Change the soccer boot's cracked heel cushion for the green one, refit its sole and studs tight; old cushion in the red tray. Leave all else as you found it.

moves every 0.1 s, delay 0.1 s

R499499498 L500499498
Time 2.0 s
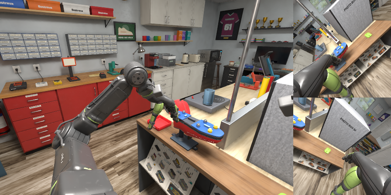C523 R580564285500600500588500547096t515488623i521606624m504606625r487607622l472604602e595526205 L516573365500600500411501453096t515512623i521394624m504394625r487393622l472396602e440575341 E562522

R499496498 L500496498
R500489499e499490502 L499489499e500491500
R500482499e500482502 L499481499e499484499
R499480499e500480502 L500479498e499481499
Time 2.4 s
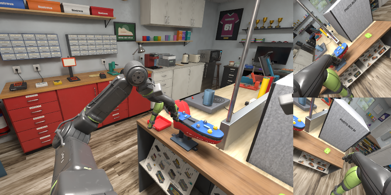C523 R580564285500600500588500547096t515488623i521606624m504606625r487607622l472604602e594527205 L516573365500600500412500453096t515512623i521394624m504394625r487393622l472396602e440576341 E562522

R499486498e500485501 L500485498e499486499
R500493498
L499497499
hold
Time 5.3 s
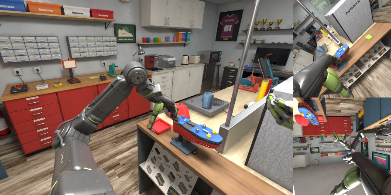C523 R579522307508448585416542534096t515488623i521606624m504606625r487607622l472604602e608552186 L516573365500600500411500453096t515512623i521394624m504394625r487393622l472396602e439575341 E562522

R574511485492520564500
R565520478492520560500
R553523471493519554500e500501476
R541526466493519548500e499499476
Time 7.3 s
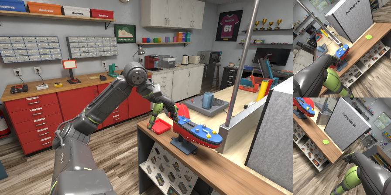C522 R611580241501600501560498580096t515488623i521606624m504606625r487607622l472604602e602552146 L516573366500600500411500453096t515512623i521394624m504394625r487393622l472396602e439575342 E562522

hold
hold
R500499498500500500500
hold
hold
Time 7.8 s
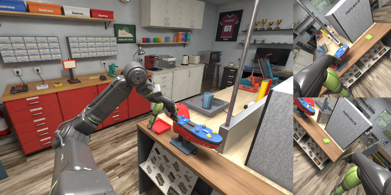C522 R610581240500600500560500580096t515488623i521606624m504606625r487607622l472604602e602552146 L516573366500600500411500453096t515512623i521394624m504394625r487393622l472396602e439575342 E562522

L500499498
R500499499 L502500497
L503500496500501499500
L505501495499501499500e503503501
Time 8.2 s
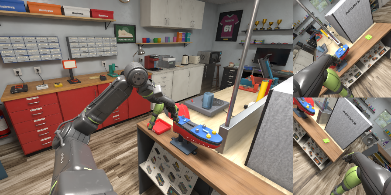C522 R610581240500600500561500580096t515488623i521606624m504606625r487607622l472604602e602552146 L516574365501600500411501454096t515512623i521394624m504394625r487393622l472396602e439575342 E562522

L506501494499501499500e505504502
L508502494499502499500e504503502
L510502492499502499500e504503502
L511502491499502498500e508504503
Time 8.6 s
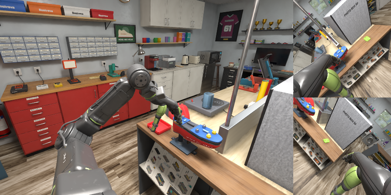C522 R610581240500600500561500580096t515488623i521606624m504606625r487607622l472604602e602552146 L519575364502600498410501456096t515512623i521394624m504394625r487393622l472396602e441576342 E562522

L513502490498503498500e507505503
L514503488498503498500e508504503
L516502487498503498500e509503504
L517503486498504498500e510503504
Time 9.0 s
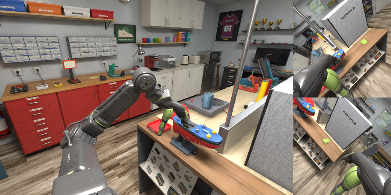C522 R610581240500600500561500580096t515488623i521606624m504606625r487607622l472604602e602552146 L526576359504600496409502459096t515512623i521394624m504394625r487393622l472396602e444578344 E562522

L518502484498505498500e509503504
L518501482499505498500e513503505
L518502481499505498500e514503505
L519501480499505498500e513501505
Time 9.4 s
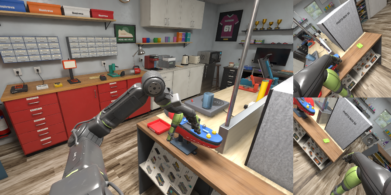C522 R610581240500600500561500580096t515488623i521606624m504606625r487607622l472604602e602552146 L534578353506600493406504466096t515512623i521394624m504394625r487393622l472396602e449578346 E562522

L519500479499505498500e513499505
L519499478499505498500e514498505
L518499478499506498500e515497505
L517499477499506499500e515496505
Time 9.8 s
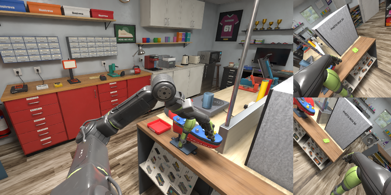C522 R610581240500600500561500580096t515488623i521606624m504606625r487607622l472604602e602552146 L542578344508599491404505473096t515512623i521394624m504394625r487393622l472396602e454578348 E562522

L516499477500505500500e515494505
L515498477501505499500e513492505
L514499477501506500500e513492505
L511500478501505500500e511491504
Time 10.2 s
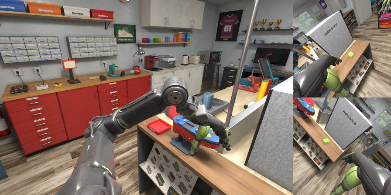C522 R610581240500600500561500580096t515488623i521606624m504606625r487607622l472604602e602552146 L549578335508599491402506481096t515512623i521394624m504394625r487393622l472396602e460575350 E562522

L510499479501504500500e511487503
L508500480501504501500e510487503
R499499499 L507499481501504501500e509488503
L506500483502504501500e506488503
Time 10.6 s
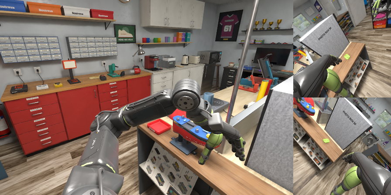C522 R610581240500600500561500580096t515488623i521606624m504606625r487607622l472604602e602552146 L554579326506600492401505488096t515512623i521394624m504394625r487393622l472396602e465571352 E562522

L504500485502503501500e506487502
L503500486502503501500e505488502
L502501488502502501500e505488501
Re500500500 L501501489502502501500e504489501
